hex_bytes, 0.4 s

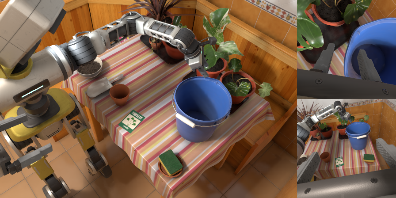R -267 539 311, 70 27 66, 70 -6 -72, 110. L 251 803 779, 54 84 4, -10 11 -99, 46. Camera 1077, 1 79 61, 100 -1 0

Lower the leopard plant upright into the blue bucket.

8008008008008008000006AA8398B17B6886625950
